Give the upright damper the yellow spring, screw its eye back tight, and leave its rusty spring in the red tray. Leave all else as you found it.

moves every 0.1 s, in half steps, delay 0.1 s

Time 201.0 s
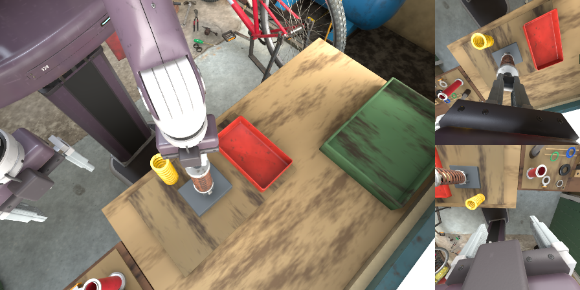C565 R430599275500600500441500419094e403483303 L483613293500600499594500535020e462510342

L499494504502388500500
L499494504502386500500
L499494504502386500500
L499494504502386500500
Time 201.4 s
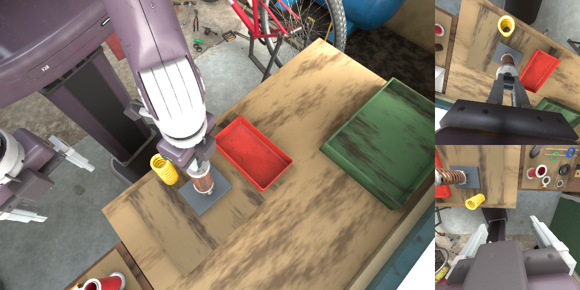C565 R430599275500600500441500419094e403483303 L483613293500600499535501594020e462510342

L499494504502388500500
L499494504502388500500
L499494504502386500500
L499492504502386500500
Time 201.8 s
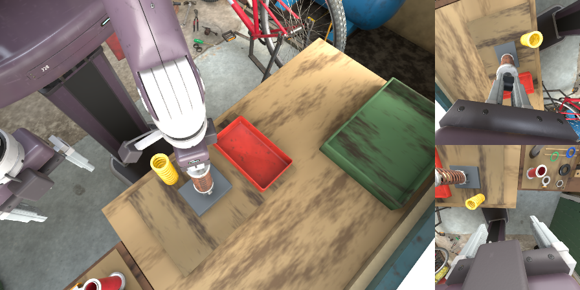C565 R430599275500600500441500419094e403483303 L483613293500600499452501588020e462510342

L499492504502388500500
L499492504502388500500
L499492504502386500500
L499492504502394500500
